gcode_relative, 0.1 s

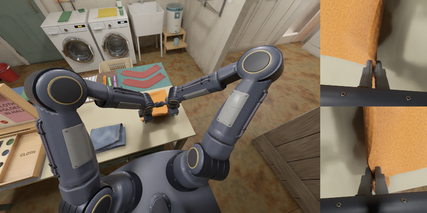R 404 -191 910, 19 0 -98, 98 0 19, 5. L 402 -42 911, 18 0 -98, -98 0 -18, 4. Base. Head -16 56. Camera 42 -21 1556, 54 -16 -83, -28 -96 0

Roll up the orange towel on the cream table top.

T1 G91 G1 X-11.7 Y0.2 Z-10.4 A0.2 B1.1 C0.2 S4.1
T2 G91 G1 X-11.8 Y0.2 Z-10.8 A-0.1 B1.2 C0.0 S0.0
